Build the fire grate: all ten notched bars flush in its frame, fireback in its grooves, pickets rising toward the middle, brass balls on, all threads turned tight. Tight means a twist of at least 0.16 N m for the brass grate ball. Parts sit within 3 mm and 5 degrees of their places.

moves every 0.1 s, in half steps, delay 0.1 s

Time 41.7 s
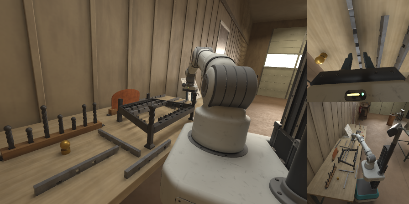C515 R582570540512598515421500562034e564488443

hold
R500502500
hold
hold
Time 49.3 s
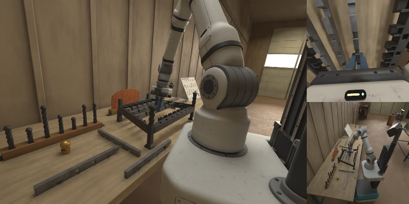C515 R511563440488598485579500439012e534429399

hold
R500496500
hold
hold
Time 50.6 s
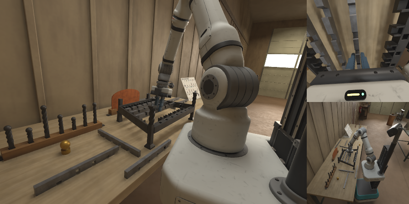C515 R511563440488598484579500439025e534429399

hold
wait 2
R501498498
R499492497
R501470494499500502500
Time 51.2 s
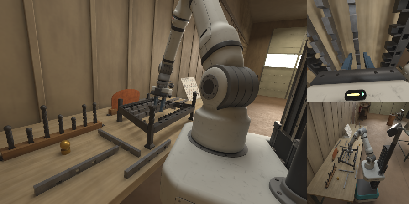C515 R511563440488598484579500439033e534428399

R504444486
R512420468
R517408448
R521406433
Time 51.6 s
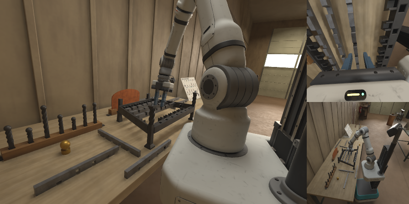C515 R513550436487598484579501439033e539420384

R524408426
R524420432
R519436443
R512460464
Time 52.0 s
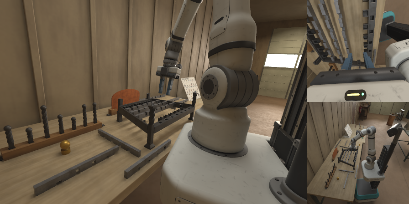C515 R517532421487598485580501439033e547413361

R506480483
hold
hold
R500500500
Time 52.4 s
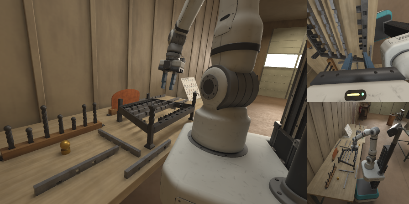C515 R518528418487598484579501439033e548413357

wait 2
B500500504
B500500511
B500500521
R498500499 B500500533
B500500544
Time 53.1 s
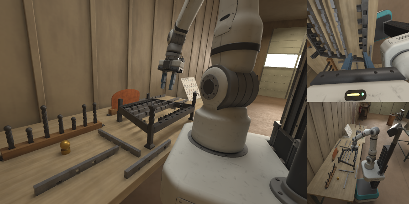C515 R517528417488598484581500441033e547413357

B500500555
B500500565
B500500575
R498500499 B500500584
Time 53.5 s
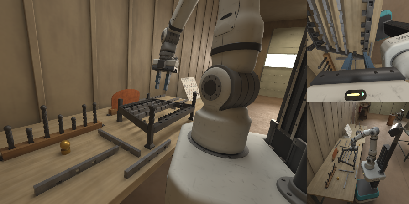C515 R509528411489598482587500450033e546413355

B500500593
B501501601
R498500499 B500501608
B500500614
